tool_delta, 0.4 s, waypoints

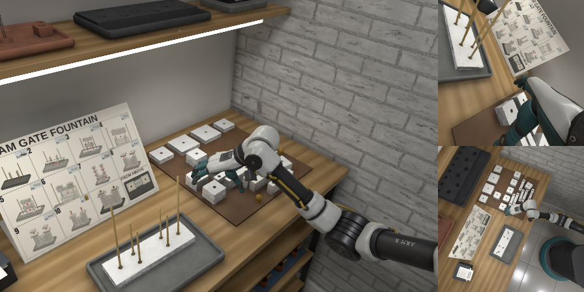R 37 685 794, -2 99 16, -98 -5 17, 96, tips 15 -26 115, 21 117 117, 4 118 118, -13 118 115, -28 115 94. Base. Camera 1575, 3 56 83, 100 -6 0

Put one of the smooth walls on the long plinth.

R429456514488490447500t500502501i500500500m500500500r500501500l500500500 B500501500
